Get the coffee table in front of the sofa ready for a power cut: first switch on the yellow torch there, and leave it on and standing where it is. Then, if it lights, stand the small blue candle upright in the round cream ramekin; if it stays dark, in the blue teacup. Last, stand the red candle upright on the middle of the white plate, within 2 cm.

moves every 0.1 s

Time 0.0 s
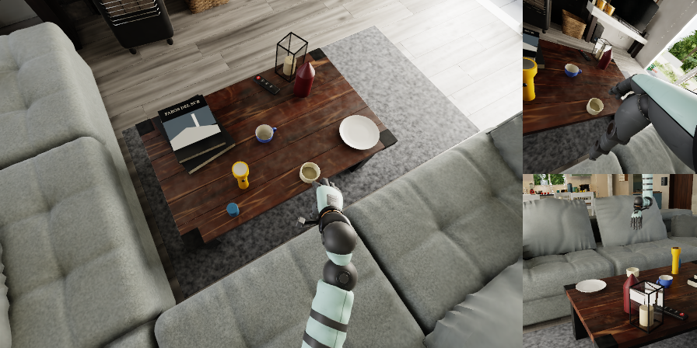C569 R543689294492599512522490597096t515488623i526605624m505606625r484606622l460602603e523648182

hold
B500498502
B499493508
B499485516
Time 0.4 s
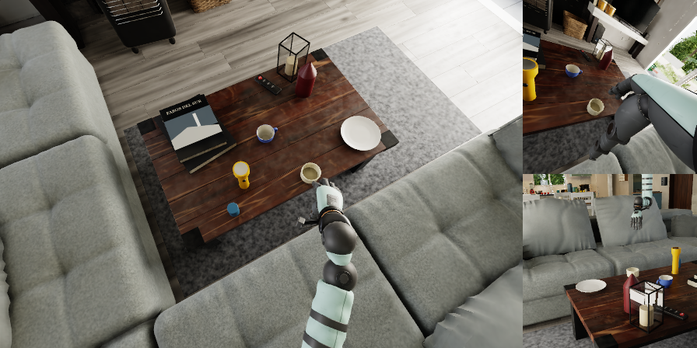C569 R543689294492599512523490597096t515488623i526605624m505606625r484606622l460602603e522648182

B499477524
B498470532
B498463540
B498457546
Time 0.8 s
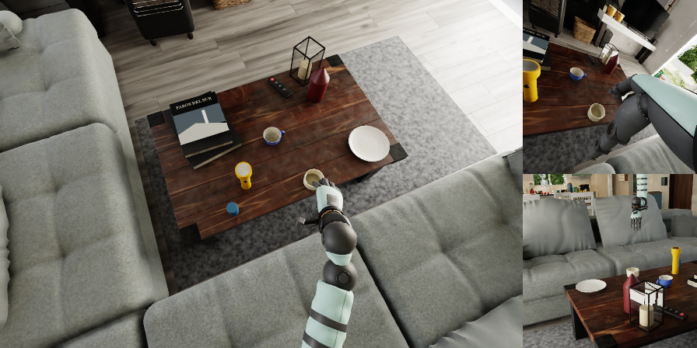C569 R543689294492599512523490597096t515488623i526605624m505606625r484606622l460602603e523648182

B498451552
B498446557
B498442563
B498438567
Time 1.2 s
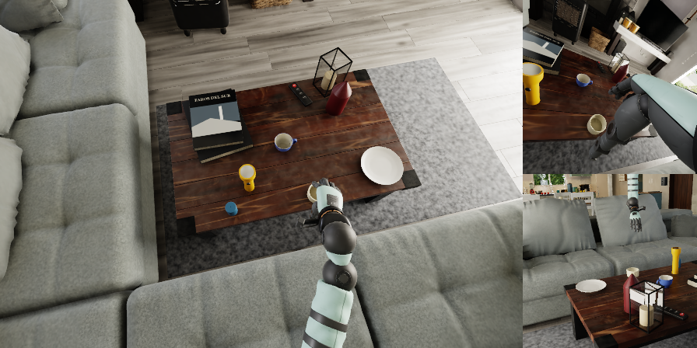C569 R543689294492599512523490597096t515488623i526605624m505606625r484606622l460602603e520648181

B498435570
B499432573
B499431574
B499430575
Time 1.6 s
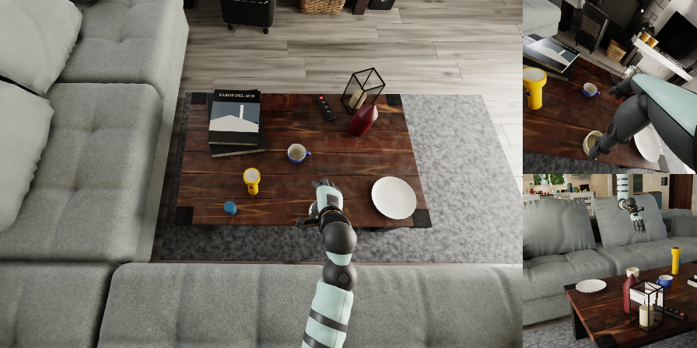C569 R543689294492599512523490597096t515488623i526605624m505606625r484606622l460602603e519648180

B498430575
B498431574
B499433572
B499435570
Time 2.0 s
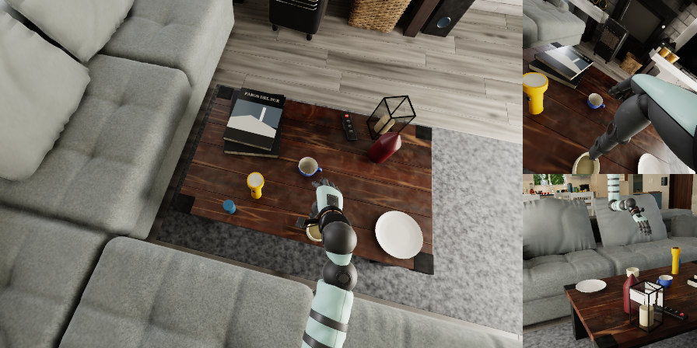C569 R543689294492599512523490597096t515488623i526605624m505606625r484606622l460602603e519648180

B498438567
B498442562
B498447557
B498453552
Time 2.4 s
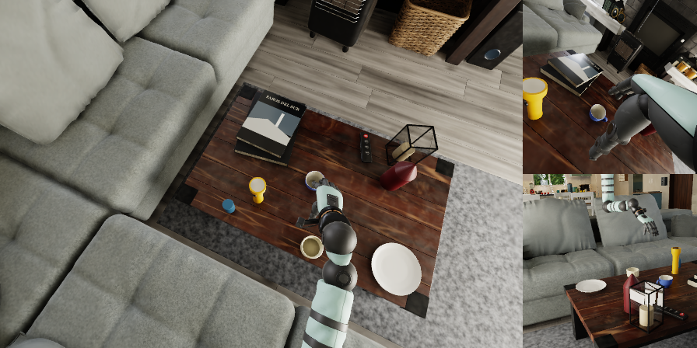C569 R543689294492599512523490597096t515488623i526605624m505606625r484606622l460602603e520648181

B498458546
B498464538
B498471531
B498479524
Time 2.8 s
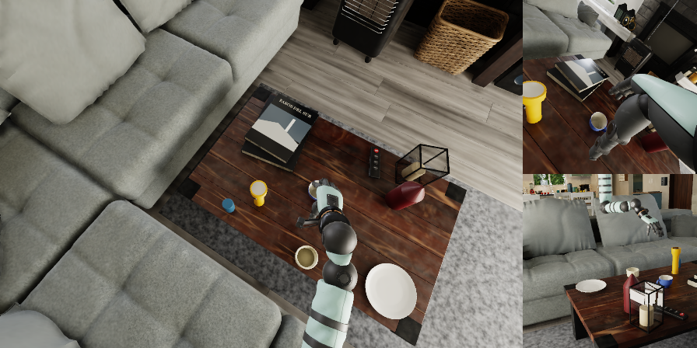C569 R543689294492599512522490597096t515488623i526605624m505606625r484606622l460602603e522648181

B497489516
B497497508
hold
hold
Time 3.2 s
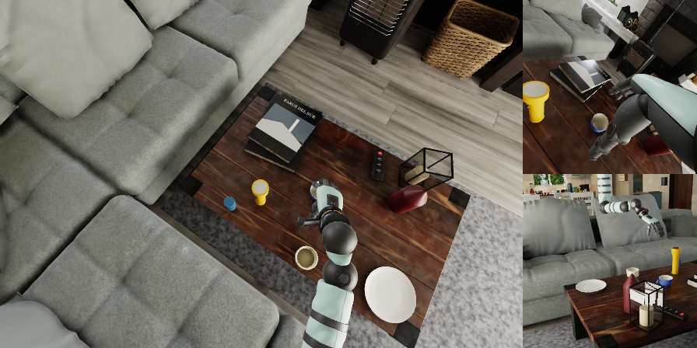C569 R543689294492599512523490597096t515488623i526605624m505606625r484606622l460602603e523648182

hold
hold
hold
hold
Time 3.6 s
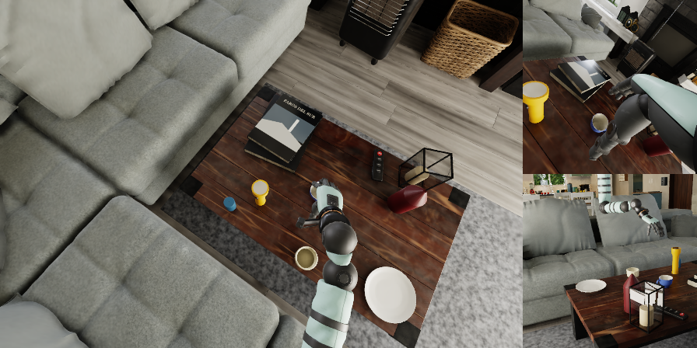C569 R543689294492599512523490597096t515488623i526605624m505606625r484606622l460602603e523648182

R500503500e500504500
R500509500e500509500
R500515500e500515500
R500520500e500519500
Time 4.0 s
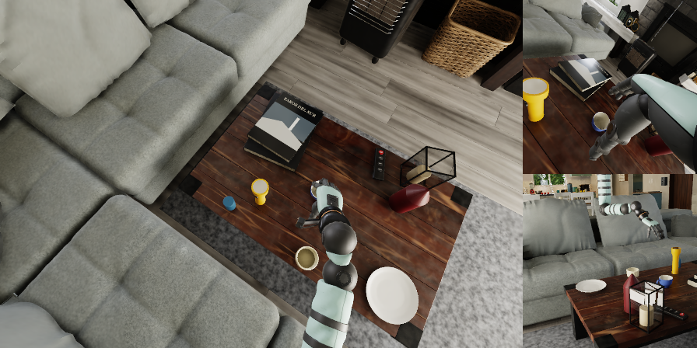C569 R543689294492599512523490597096t515488623i526605624m505606625r484606622l460602603e523647182

R500524500e500521499
R500525500e500521499
R500524500e500521499
R500522500e500521500
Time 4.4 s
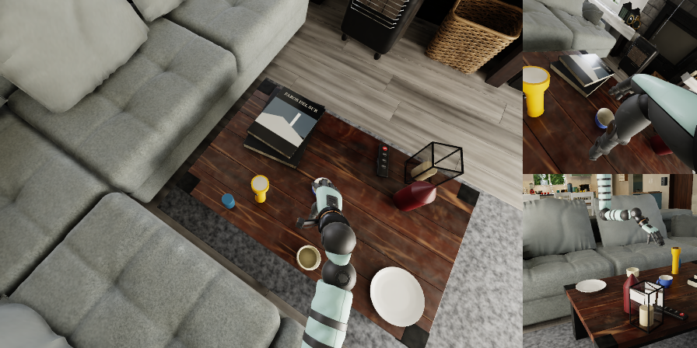C569 R543691294492599512523490597096t515488623i526605624m505606625r484606622l460602603e523647182

R500520500e500521500
R500520500e500521500
R500521500e500521500
R500521500e500521500
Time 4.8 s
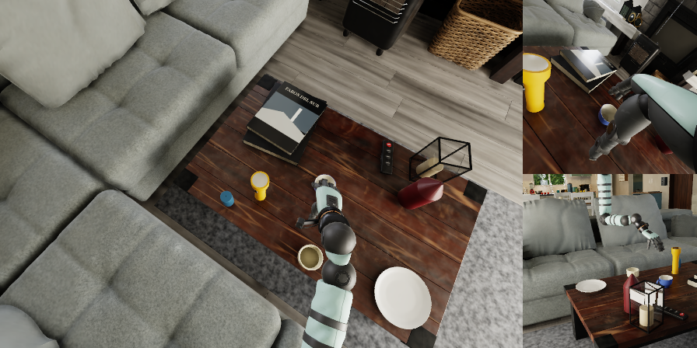C569 R543690294492599512523490597096t515488623i526605624m505606625r484606622l460602603e523647182

R500520500e500521500
R500519500e500521500
R500520500e500521500
R500521500e500521500
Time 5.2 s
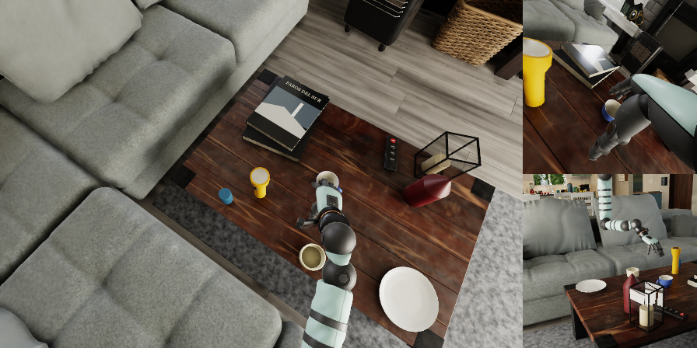C569 R543690294492599512523490597096t515488623i526605624m505606625r484606622l460602603e523647182

R500521500e500521500
R500521500e500521500
R500519500e500521500
R500514500e500521501
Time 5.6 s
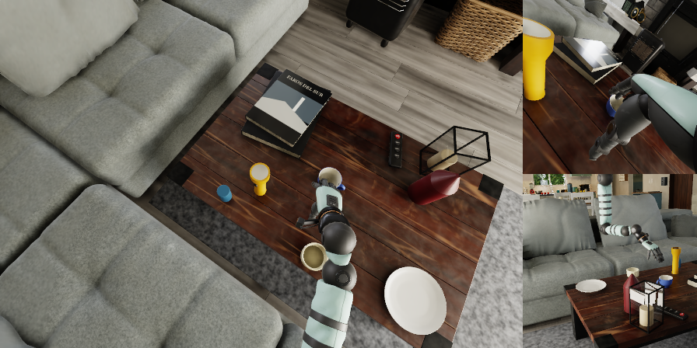C569 R543690294492599512522490597096t515488623i526605624m505606625r484606622l460602603e523647182

R500508500e500514501
hold
hold
hold
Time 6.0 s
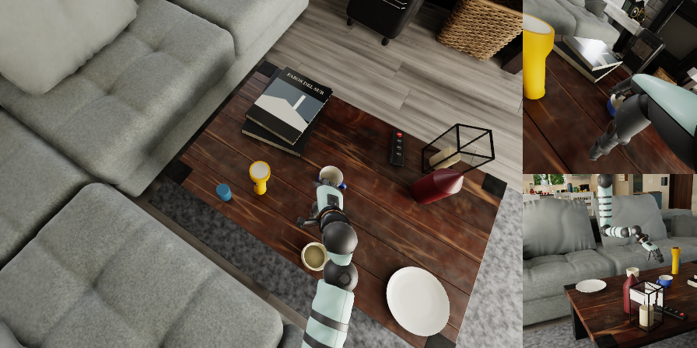C569 R543688294492599512523490597096t515488623i526605624m505606625r484606622l460602603e523648182

hold
hold
Rm500497500
Rm500480498r501487501l501497502
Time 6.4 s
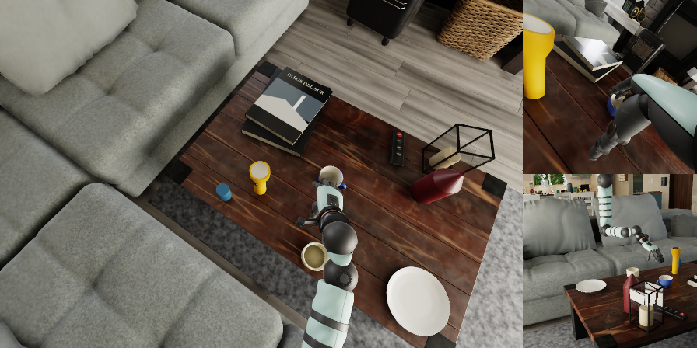C569 R543688294492599512523490597096t515488623i526605624m505604625r484606622l460602603e523648182

Rm500453483r503461494l505476506
Ri500499500m500445459r505440468l511445493
Rm500462455r503451451l512441464
Rm500486469r501477454l506465452
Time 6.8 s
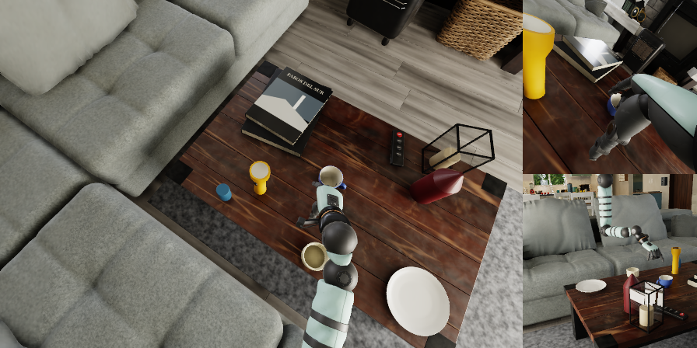C569 R543688294492599512523490597071t515488623i526604625m505545582r489541582l473538583e523648182

Ri500501500m500497487
Rl500500489
Rt500501500i500497501l500501496
R498501500501502502500t500504501i499491501r500500499
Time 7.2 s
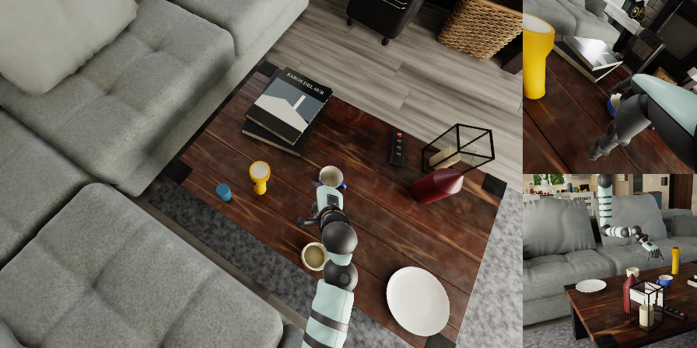C569 R543688294492599512523490597069t515489623i526603625m505543575r489540567l473537560e523648182

R495501501501504504500t500507501i499489501
R490501501502506507500t500509501i499489500
R487501501504509509500t500510501i499490500
R485502500504511511500t500510500i500496500
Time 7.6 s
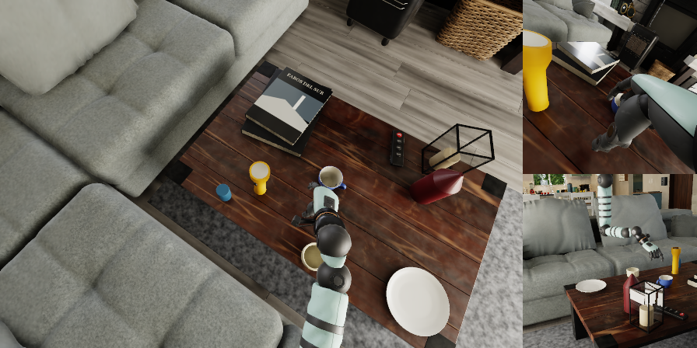C569 R538689295482597518535489593051t515500625i524588626m505543575r489540566l473538559e522648179

R484502501504511512500t500505500i500496500
R485502502504511511500t500504500
R485502502504511511500t500501500i500499500
R484502501504511512500t500510500i499491500m500500498r500500499l500500499
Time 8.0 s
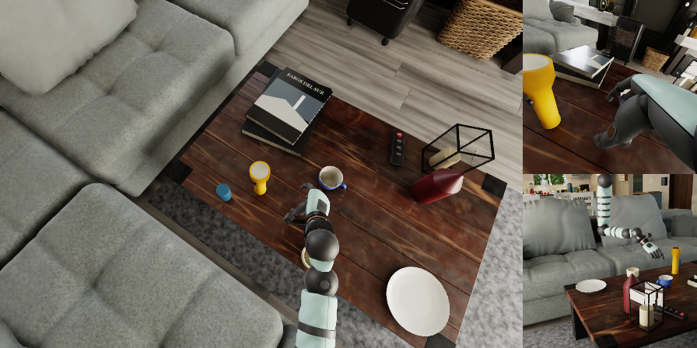C569 R531689296469591528552492585045t515505625i524586626m505543574r489540566l473538559e522648176

R484502501505511512500t500501500i500499500m500501500r500500499l500500501
R484503501505511511500t499500500i500502500r500500501l500500501
R484503501504511511500t500498500i501504500m500500501r500500501
R484502501504511512500
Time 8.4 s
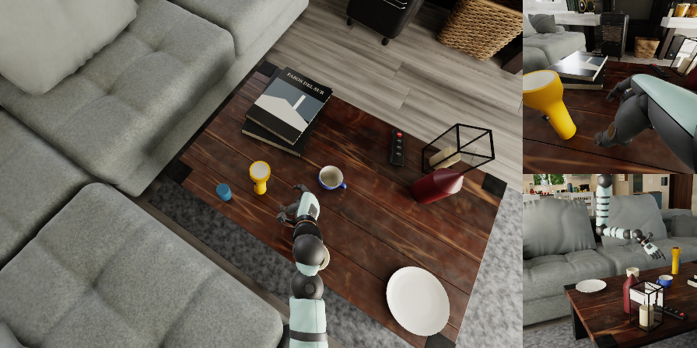C569 R523690297459582540567497574042t515507625i524585626m505544574r489540566l473538560e524647172

R484502501504511512500
R484503501504511511500
R485502501504510510500
R488502501503507508500
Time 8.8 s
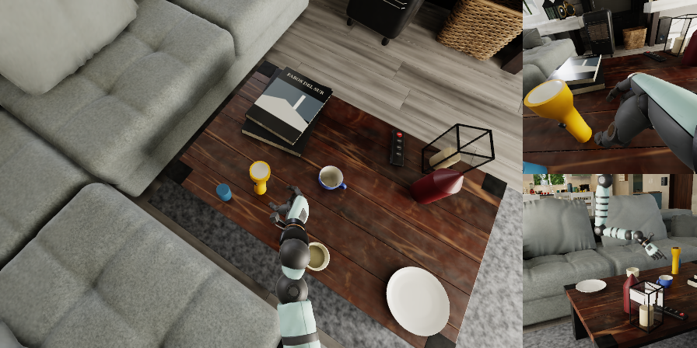C569 R516691297454572551578505563042t515507625i524585626m505543574r489540566l473538560e527647171

R492501501502505505500
R496500501501503503500
hold
hold
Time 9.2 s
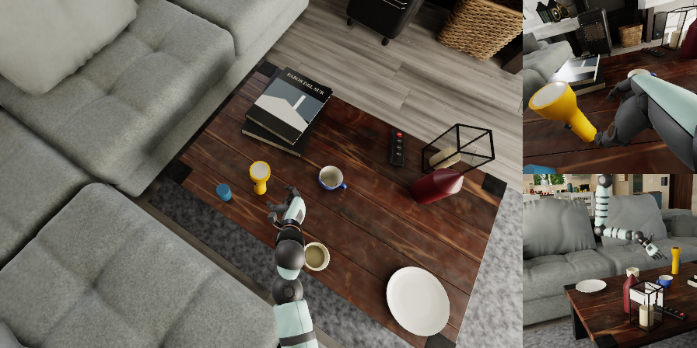C569 R515691298453570554579507560042t515507625i524585626m505543574r489540566l473538560e527647171

R493504508500499500500t500499500
R486507517500498500500t500502500i500498500r500500499l500500499
R481508523499498500500t500507500i499493500m500500498r500500498l500500498
R480507523499498499500t500499500i500499500m500500499r500500499l500500499
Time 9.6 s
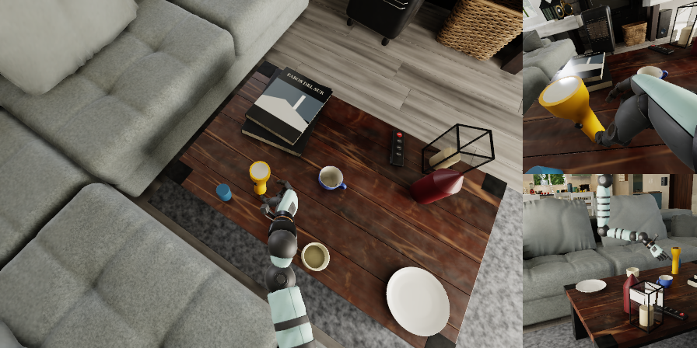C569 R508694305451570552578508562036t515511625i524581626m505544573r489540565l473538559e526648178

R482506520t500498500i500502500m500500501r500500501l500500501
R484505517500499500500m500500501r500500501l500500501
R486503515i500502500
R488502512
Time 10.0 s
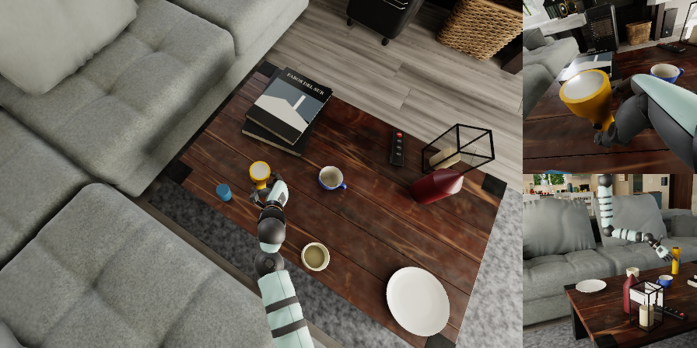C569 R501696313451570552577507563041t515508625i524585626m505543574r489540566l473538560e524648187

R493501507
R498501502
hold
hold
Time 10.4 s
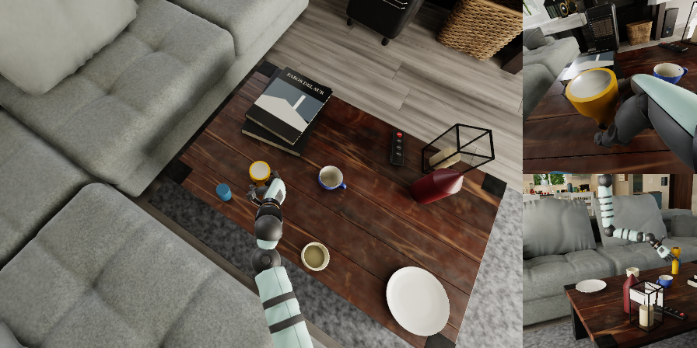C569 R500696314451570552577507563041t515508625i524585626m505543574r489540566l473538560e523648190

Ri500499500
Rt500503500i500496500
Rt500507500i499492500
Rt500510500i499490500
